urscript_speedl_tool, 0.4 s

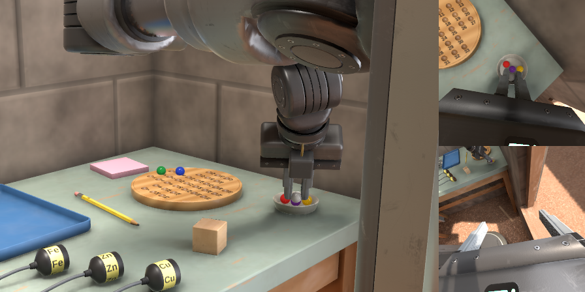R 588 139 591, -48 65 59, 77 0 64, 110. L 120 324 968, 4 85 53, 100 0 -7, 13. Camera 360, 0 26 97, 100 -1 0

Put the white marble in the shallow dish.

speedl(in_tool([0.000, 0.000, 0.000, 0.00, 0.00, 0.00]), a=5) # right
rq_move(0) # right
speedl(in_tool([-0.012, 0.000, 0.018, 0.00, 0.00, 0.00]), a=5) # left
rq_move(189) # left
